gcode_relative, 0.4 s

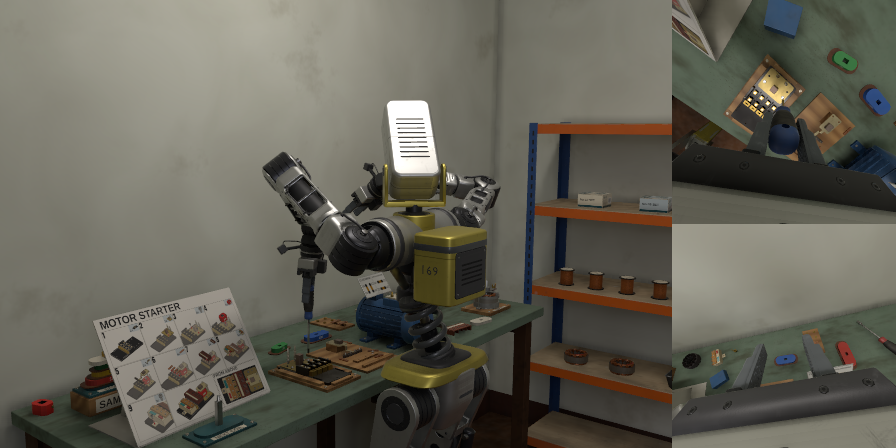R 484 -291 424, 78 0 -62, 0 -100 0, 50. L 414 -11 215, 8 6 -99, 47 -88 -1, 32. Base. Camera -972 1449 717, 65 -75 -14, -75 -66 0

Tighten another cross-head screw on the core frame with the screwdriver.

T2 G91 G1 X-0.5 Y0.0 Z-13.8 A-0.3 B0.2 C-23.4 S22.7
